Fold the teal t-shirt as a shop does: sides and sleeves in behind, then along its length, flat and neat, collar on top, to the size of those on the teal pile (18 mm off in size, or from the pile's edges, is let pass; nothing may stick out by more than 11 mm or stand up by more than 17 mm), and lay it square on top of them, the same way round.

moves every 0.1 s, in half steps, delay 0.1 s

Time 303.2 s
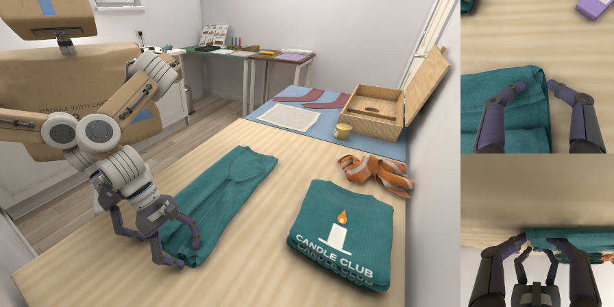C534 R449612334559572463556497583030t500476646i500523646e366534336 L475612317548583472444504417032t500524646i500476646e454533384

R500502504t500511497i500485496 L502502508t500492498i500512497
R502502506t500519493i500474490 L503500510t500485495i500522492
R502502506t500524489i500465482 L504500508t500477491i500532485
R502500506t500519491i500472485 L502498506t500477490i500531483
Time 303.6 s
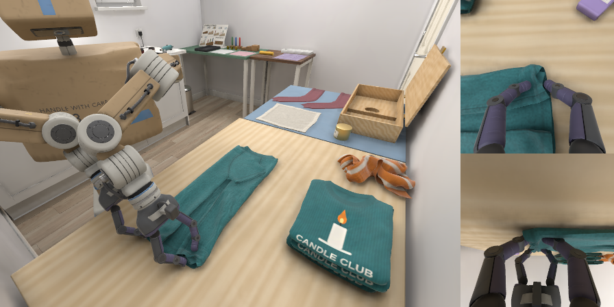C534 R449613334559572463556497583002t500489642i500508641e367535336 L476612318548583472444504417006t500513642i500491642e455533385

R502498506t500514494i500480490 L502498508t500487495i500517492
R502500506t500516493i500477488 L502498508t500487495i500518492
R502502506 L502500508
Rt500519491i500474485 L502500506t500483492i500522488
